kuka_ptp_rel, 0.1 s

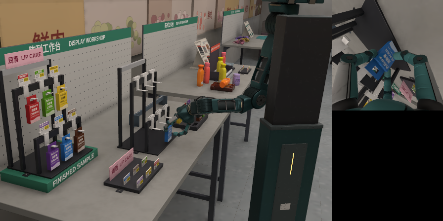R joints -103 10 84 -65 -84 -62, 141 461 80, 32 52 -79, -94 10 -31, 48, tips 0 -37 152, 21 12 149, -31 18 152. Torso joints 803. Base. Camera -1390 772 700, 93 -17 -32, -17 -98 3

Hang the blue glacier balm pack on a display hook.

PTP_REL {A1 0.72, A2 0.92, A3 -1.38, A4 0.02, A5 0.84, A6 0.12}
GRIP(32.8)
